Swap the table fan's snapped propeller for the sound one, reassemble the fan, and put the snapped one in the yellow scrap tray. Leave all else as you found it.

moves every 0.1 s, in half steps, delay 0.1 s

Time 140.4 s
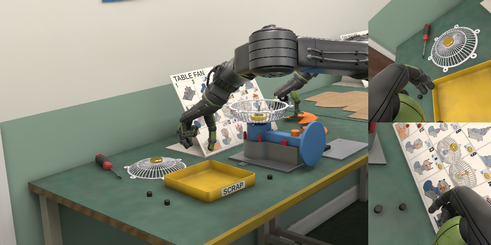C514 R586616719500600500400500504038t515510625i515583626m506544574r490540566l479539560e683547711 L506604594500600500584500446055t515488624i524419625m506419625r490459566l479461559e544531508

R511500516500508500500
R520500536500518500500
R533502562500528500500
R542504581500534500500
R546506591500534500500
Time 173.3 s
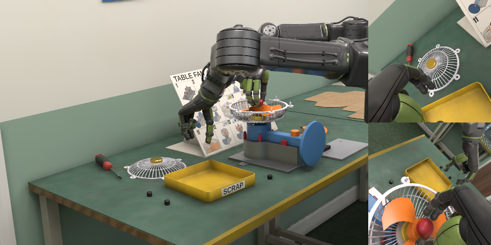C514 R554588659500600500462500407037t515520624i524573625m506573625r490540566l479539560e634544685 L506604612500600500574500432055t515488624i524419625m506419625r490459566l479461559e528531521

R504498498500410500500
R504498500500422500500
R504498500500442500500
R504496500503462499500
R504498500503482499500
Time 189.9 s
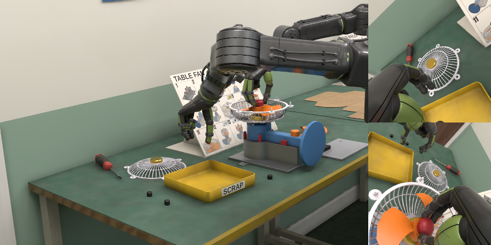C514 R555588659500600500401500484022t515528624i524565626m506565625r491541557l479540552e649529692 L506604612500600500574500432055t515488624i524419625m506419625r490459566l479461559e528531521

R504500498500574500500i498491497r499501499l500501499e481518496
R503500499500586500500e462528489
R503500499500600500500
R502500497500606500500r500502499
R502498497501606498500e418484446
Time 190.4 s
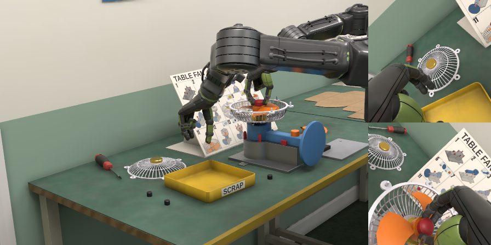C514 R555589659500600499423500563022t515528624i524565625m505565625r490542556l478541551e638531687 L506604612500600500574500432055t515488624i524419625m506419625r490459566l479461559e528531521

R502498497501606498500
R502498497503606499500e419492432
R503498499501606498500
R503498499501606498500e432508431
R502498497501594498500
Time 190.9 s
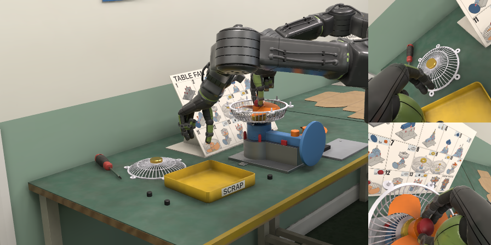C514 R554589659499600500511500599022t515528624i524565625m505565625r490543556l478541551e619530670 L506604612500600500574500432055t515488624i524419625m506419625r490459566l479461559e528531521

R502498497500582500500e453514443
R504498498498562499500
R504498498500544500500
R503498499500524500500e487500478
hold
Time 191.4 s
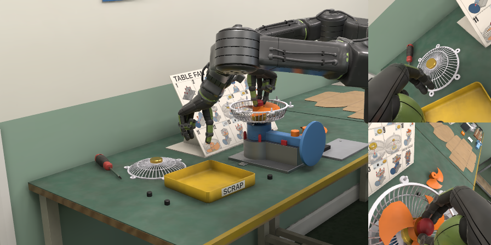C514 R554589659500600500559500580022t515528624i524565625m505565625r490543556l478541551e611533660 L506604612500600500574500432055t515488624i524419625m506419625r490459566l479461559e528531521

hold
hold
hold
hold
R504496498500494500500t502509498i499495499m500496499
R504494498500486500500t500501500i500499500m500499500
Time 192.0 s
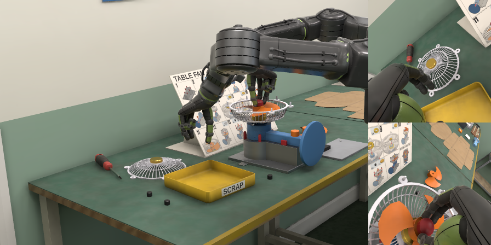C514 R554589659500600500558500581022t515528624i524565625m505565625r490543556l478541551e611532660 L506604612500600500574500432055t515488624i524419625m506419625r490459566l479461559e528531521

R504494500500474500500t500498500i500502500m500502500
R504496500500458500500t499496500i500504500m500504500
R504496500500438500500t500494500i500506500m500507500r500499502l500499501e530494539
R504496500500422500500i500506500r500497503l500499503
R504498500498410499500t500497500i500503500m501503500r500498507
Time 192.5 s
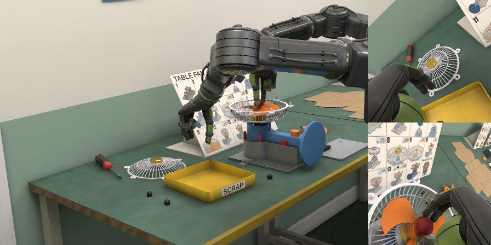C514 R554588659500600501513499599035t515522624i524572626m505572626r490542557l478541552e618529669 L506603612500600500574500432055t515488624i524419625m506419625r490459566l479461559e528531521

R506500501498404499500r500500505l501499506
R504498500499400502500r500500503l500500504
R504498500499402502500r500500502l500500503
R504498500498402499500r500500502l500500502
R503500502498402499500r500500502e571512548
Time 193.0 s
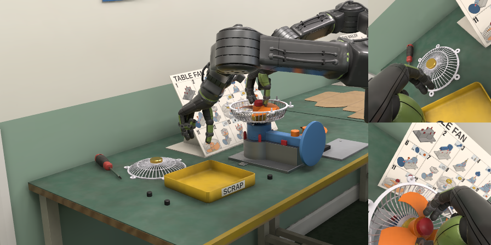C514 R555588659501600501429500570037t515521624i524573626m506573626r490541563l478540558e636529685 L506604612500600500574500432055t515488624i524419625m506419625r490459566l479461559e528531521

R503498502497402501500r500500502
R503498502497404501500l501500501
R502498501497412501500r500499501
R501498503497420501500r500499501l500499501
R501498503497424501500
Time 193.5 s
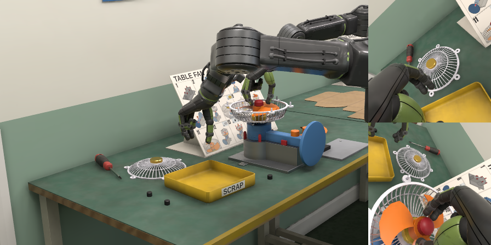C514 R555588659501600501400501490037t515521624i524573626m506573626r490540566l479539559e648535692 L506604612500600500574500432055t515488624i524419625m506419625r490459566l479461559e528531521

R501498503499424502500e499528502
R502498501499422502500
R503498499500418500500e468534487
R502498501500412500500l501500500
R500498500500406500500
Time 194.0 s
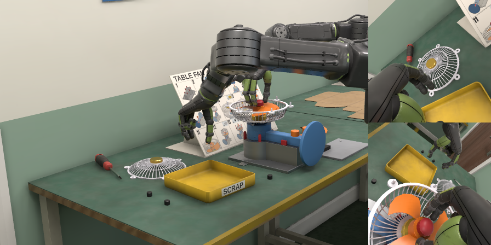C514 R555588660500600501434501425037t515521624i524573626m506573626r490540566l478539560e642543690 L506603612500600500574500432055t515488624i524419625m506419625r490459566l479461559e528531521

R501500498500402500500e418516450
R501498498500404500500
R503496499500412500500
R503498499500426500500
R504496500503446499500
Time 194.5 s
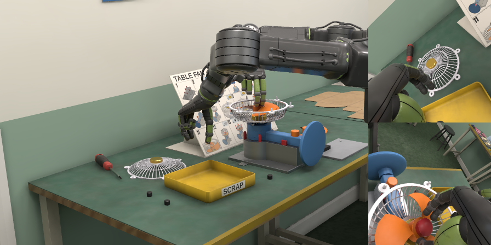C514 R554588659500600499511499401037t515521624i524573626m506573626r490540566l479539560e621545674 L506604612500600500574500432055t515488624i524419625m506419625r490459566l479461559e528531521

R504496500503466499500
R503498502503486499500
hold
R506498501
hold
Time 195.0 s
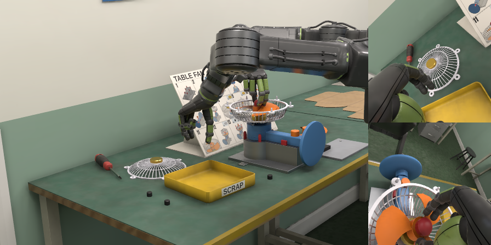C514 R554588660500600500527500404037t515521624i524573626m506573626r490540566l479539560e616544669 L506604612500600500574500432055t515488624i524419625m506419625r490459566l479461559e528531521

R505498499500500500500
R504500498t500505500i500494500m500494500
R503502499
R504502500t500505500i500494500m500494500
R504500500500502500500t500504500i500494500m500494500
R504498500500504500500t500504500i500499500m500494500
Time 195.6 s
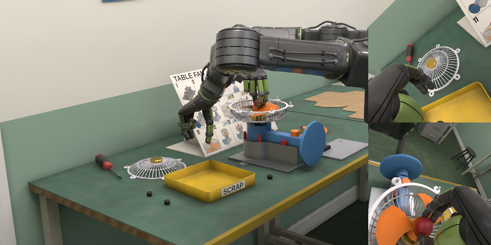C514 R554589660500600500527500404026t515526624i524568626m506567626r490540566l479539560e616544668 L506604612500600500574500432055t515488624i524419625m506419625r490459566l479461559e528531521

Rt499500500i500498500m500499500
R504500500502508501500t500507498i499495498m500497498r500500499l500500499
R504500500502520501500t501513497i499492498m500495497r500500497l500500497e520500524
R506498501499536502500t502513497m500494497l501500497
R506498501499556502500t502514496r500500497
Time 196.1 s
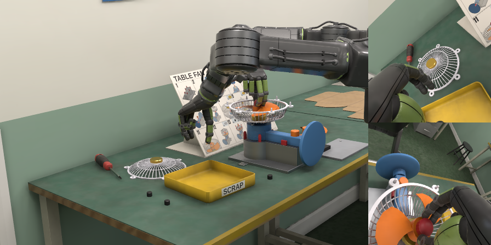C514 R554589660500600501515501401023t514527624i524565625m507565625r490540564l479539558e621545674 L506603612500600500574500432055t515488624i524419625m506419625r490459566l479461559e528531522

R504500500500576500500t503515496i499492498m499493497r500500497l501501497e572506562
R504500500500592500500t503516495i498491497m499492497
R505500499500598500500r500500497
R505500499499598502500r500500497l500500498e576482544
R505500499501592503500i499492498l500500498e561456530
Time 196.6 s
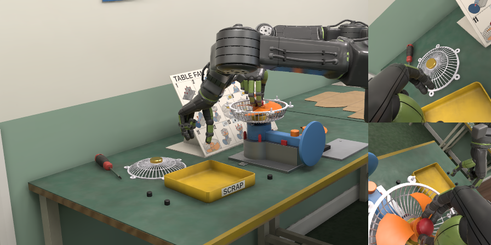C514 R554589660501600501440501420022t514528624i524565625m506564625r490540560l479540554e642543690 L506604612500600500574500432055t515488624i524419625m506419625r490459566l479461559e528531521

R505500499501584503500
R505500499500578500500t504516496r500501498l500501498e529444506
R505500499500576500500
R505500499500574500500e498458492
R505502496500574500500r499501499l500501499e487498494
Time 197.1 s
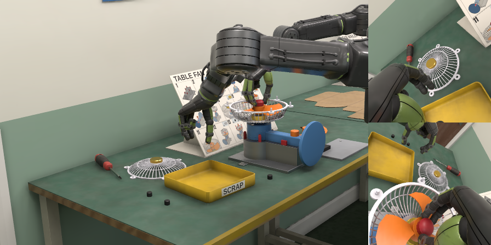C514 R555589660500600500401500484022t514528624i524565625m506565625r491541557l479541552e649529692 L506604612500600500574500432055t515488624i524419625m506419625r490459566l479461559e528531521

R505502496503584499500e474524493
R504502498503596499500
R502502497501600498500t504515496r500502499
R503500495501604498500
R502500497501604498500
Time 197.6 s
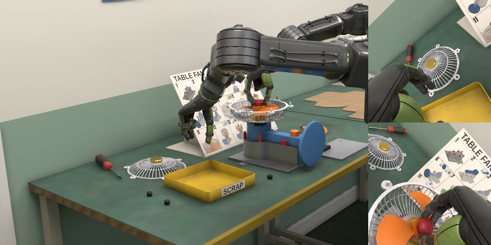C514 R555589659499600499423500563022t514528624i525565625m506565625r490542556l478542551e636531685 L506604612500600500574500432055t515488624i524419625m506419625r490459566l479461559e528531521

R502502497503598499500e421490441
R505500496502576497500
R505500496502552497500
R504500498501540498500
R504500498500538500500e472506473
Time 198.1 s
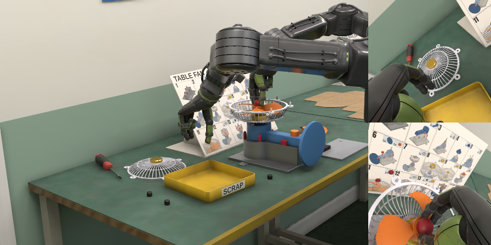C514 R555589659499600500482499598022t515528624i525565625m506565625r490543556l478542551e623530675 L506604612500600500574500432055t515488624i524419625m506419625r490459566l479461559e528531521

R502500497498536499500
R502500497499536497500e474498470
R502500497501536498500
R502498497500536500500
R504498498500536500500t505515496i498490498
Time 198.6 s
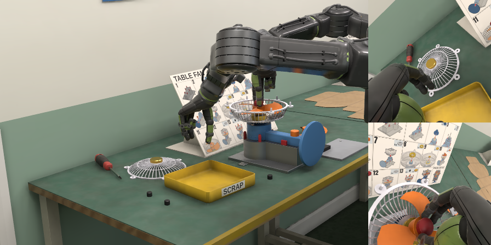C514 R554589659500600501517499599022t515528624i525566625m506565625r490543556l478542551e617531668 L506604612500600500574500432055t515488624i524419625m506419625r490459566l479461559e528531521

R503498499500536500500
R501498498500536500500e481508474
R503498499500534500500
R504498498500526500500
R503500499499518502500t509515496i497490497
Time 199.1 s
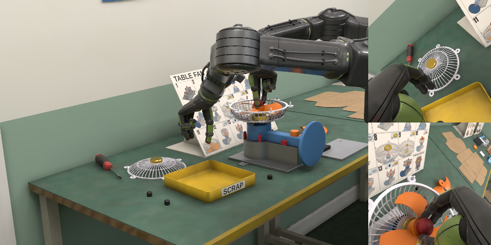C514 R554589659500600501547499588021t512528624i525565626m506565625r490543556l478542551e613533663 L506603612500600500574500432055t515488624i524419625m506419625r490459566l479461559e528531521

R503500499500514500500
R503498499500512500500
R503498499500512500500e492494486
R503498499499512502500
R501498498499508502500
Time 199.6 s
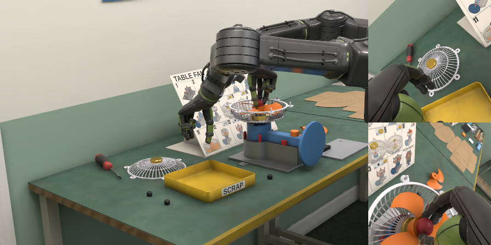C514 R554589659500600501557499582022t514528624i524566626m506564625r490543556l478542551e611533660 L506604612500600500574500432055t515488624i524419625m506419625r490459566l479461559e528531521

hold
hold
R503498499500496500500t506513497i498491497m500494498
R503496499500488500500t502505499i499497499m500498499
R504496500500474500500t500499500i500501500m500501500
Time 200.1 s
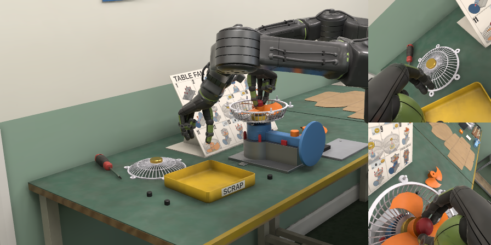C514 R554589659500600501557500582022t515528624i524566626m506564625r490543556l478542551e612533661 L506604612500600500574500432055t515488624i524419625m506419625r490459566l479461559e528531521

R504496500500458500500t500497500i500503500m500503500
R504496500498438499500t500495500i500505500m500505500
R503496502498422499500t500492500i500507499m500508500r500499502l500499501
R503496502499410502500t500495500i500505499m500506500r500498506l500498505
R506498501499404502500t500498500i500502500r500499505l500499504
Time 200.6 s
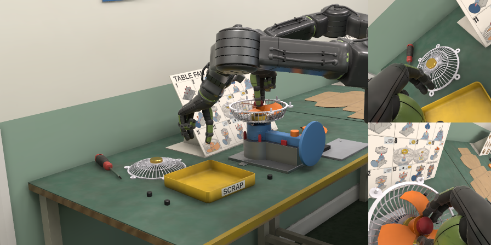C514 R554588659500600500505500600036t515521624i524573625m506572625r490542557l478541551e621528672 L506604612500600500574500432055t515488624i524419625m506419625r490459566l479461559e528531521

R506498501500408500500i500499500r500499503l500500505
R504498500500418500500r500498504l501499504
R503498499500438500500m500499500l501499504
R503498499498458499500
R503498499497478501500r500500502
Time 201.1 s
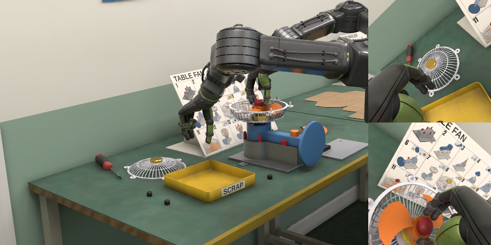C514 R555588659500600501436500577037t515521624i524573625m506573625r490539564l479539559e634528683 L506603612500600500574500432055t515488624i524419625m506419625r490459566l479461559e528531521

R504498500499494502500
Rr500501501
R503498502500500500500r500501501
hold
hold
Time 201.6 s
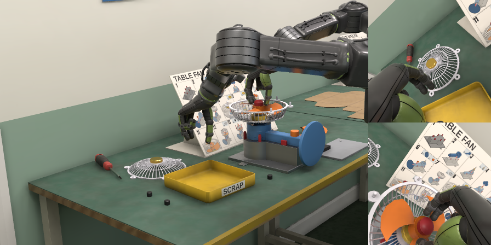C514 R555588659500600500431500572037t515521624i524573625m506573625r490540566l479539559e635529684 L506604612500600500574500432055t515488624i524419625m506419625r490459566l479461559e528531521

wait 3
R503500499
hold
R502498501
hold
hold
